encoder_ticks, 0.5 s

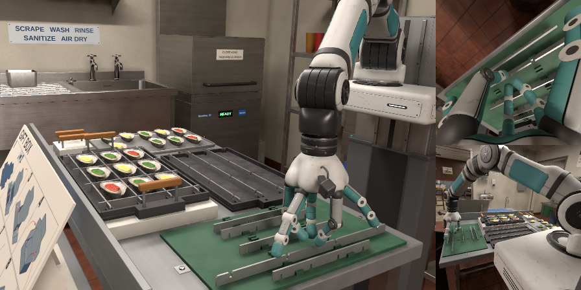R joints -25 59 66 3 53 119, 679 298 41, 1 5 -100, -11 -99 -5, 15, tips 0 -14 147, 111 -36 129, 10 13 147, -9 13 146, -111 -36 130. Torso joints 769. Base. Camera 1217 712 377, -59 -76 -26, -80 60 3
1768,2724,2795,2086,2654,3401,15,0,-14,147,111,-36,129,10,13,147,-9,13,146,-111,-36,130,769,0,0,2048

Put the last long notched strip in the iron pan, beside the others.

1770,2748,2789,2087,2636,3397,15,0,-14,147,112,-37,129,9,13,146,-9,13,146,-112,-36,129,769,0,0,2048
